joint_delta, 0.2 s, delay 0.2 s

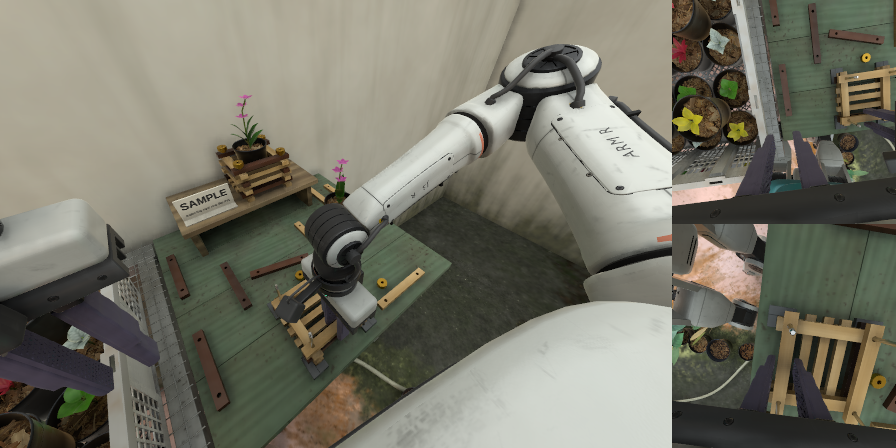R joints 109 34 -119 131 -90 66 -9, 312 -125 852, 0 -1 -100, 98 21 0, 28. L joints 106 37 -74 125 116 -103 -75, 302 121 1048, 0 0 -100, 21 -98 -1, 28. Torso joints 330. Base. Camera 144 -38 1304, 65 -33 -68, -45 -89 0

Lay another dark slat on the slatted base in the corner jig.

R527507530481557527493504 L500500500500500500499500 B500500500
